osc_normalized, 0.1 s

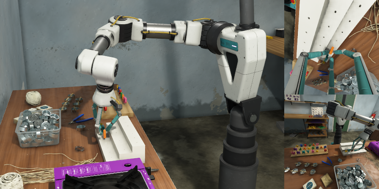R 574 -102 66, -2 -36 -93, 99 -12 2, 23, tips 0 -18 199, 15 9 200, -15 9 200. Base. Camera 894 1190 647, -33 -89 -31, -94 35 0

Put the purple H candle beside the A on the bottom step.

[-0.001, -0.003, 0.032, 0.000, 0.000, 0.000, 0.66, 0.000, -0.009, 0.000, 0.006, 0.006, 0.000, -0.009, 0.006, 0.000, 0.000, 0.000, 0.000]
